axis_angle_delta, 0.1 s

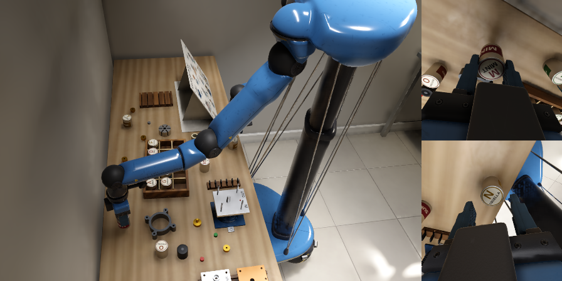R 227 14 933, 0 0 -100, -59 -81 0, 59. L 529 555 941, 1 0 -100, 60 -80 0, 42. Base. Camera 120 1153 2017, 13 -69 -71, -97 -23 5

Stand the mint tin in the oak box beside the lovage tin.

right position: 0.0 0.0 0.0
left position: -0.3 -3.4 2.7; rotation: -0.02 0.02 1.00 10.6; gripper: 3.3
